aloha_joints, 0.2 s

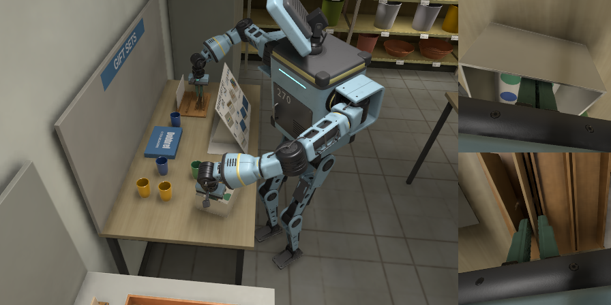R joints 103 105 -121 99 -96 64 -59, 221 -632 67, 1 0 -100, 81 -58 0, 12. L joints 89 14 -106 54 108 -73 -105, 530 102 63, -20 -16 -97, 63 -77 0, 2. Torso joints 511. Base. Camera 964 920 1162, -39 -63 -67, -86 51 2
[1.555, 0.240, -1.843, 0.943, 1.884, -1.273, -1.826, 0.02, 1.802, 1.837, -2.107, 1.727, -1.668, 1.110, -1.029, 0.11, 0.511, 0.000, 0.000, 0.000]

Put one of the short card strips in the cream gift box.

[1.555, 0.241, -1.843, 0.943, 1.884, -1.273, -1.826, 0.00, 1.802, 1.838, -2.107, 1.727, -1.668, 1.110, -1.029, 0.00, 0.511, 0.000, 0.000, 0.000]
